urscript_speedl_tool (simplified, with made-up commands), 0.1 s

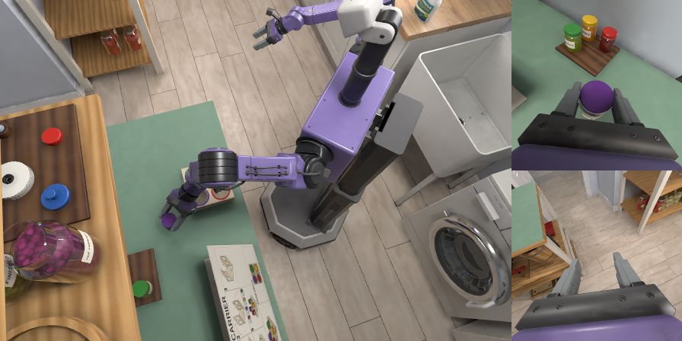R 34 1129 1090, -79 62 -2, -2 0 100, 60. L -283 1144 258, -56 59 -58, -72 0 69, 56. Base. Camera 2039, 3 93 37, 100 -3 0

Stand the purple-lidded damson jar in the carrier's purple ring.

right: speedl(in_tool([0.000, 0.000, 0.000, 0.00, 0.00, 0.00]), a=5)
right: rq_move(93)
left: speedl(in_tool([-0.115, 0.022, -0.191, 0.00, 0.00, 0.00]), a=5)
left: rq_move(127)
set_base([0.000, 0.000, 0.00])
